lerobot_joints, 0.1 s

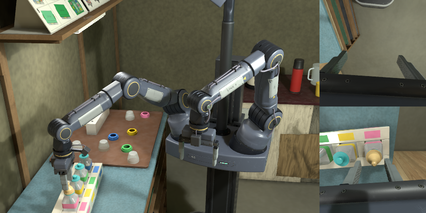R joints 11 55 -25 45 2 74 46, 608 -445 170, 0 0 -100, 94 34 0, 50. L joints -36 34 -6 89 -15 69 38, 446 15 279, 0 0 -100, 0 100 0, 110. Torso joints 563. Base. Camera 1516 304 988, -84 -34 -41, -37 93 -1
{"right_j1.pos": 10.7, "right_j2.pos": 54.9, "right_j3.pos": -25.4, "right_j4.pos": 44.8, "right_j5.pos": 2.2, "right_j6.pos": 74.2, "right_j7.pos": 45.6, "right_grip.pos": 45, "left_j1.pos": -36.0, "left_j2.pos": 33.8, "left_j3.pos": -5.7, "left_j4.pos": 88.5, "left_j5.pos": -15.0, "left_j6.pos": 69.0, "left_j7.pos": 37.8, "left_grip.pos": 100, "t1.pos": 562.6, "forward.pos": 0.0, "left.pos": 0.0, "turn_left.pos": 0.0}

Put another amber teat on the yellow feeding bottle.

{"right_j1.pos": 10.2, "right_j2.pos": 48.2, "right_j3.pos": -26.1, "right_j4.pos": 50.1, "right_j5.pos": 1.2, "right_j6.pos": 75.2, "right_j7.pos": 43.5, "right_grip.pos": 45, "left_j1.pos": -36.0, "left_j2.pos": 33.8, "left_j3.pos": -5.7, "left_j4.pos": 88.6, "left_j5.pos": -15.0, "left_j6.pos": 69.0, "left_j7.pos": 37.8, "left_grip.pos": 100, "t1.pos": 562.6, "forward.pos": 0.0, "left.pos": 0.0, "turn_left.pos": 0.0}
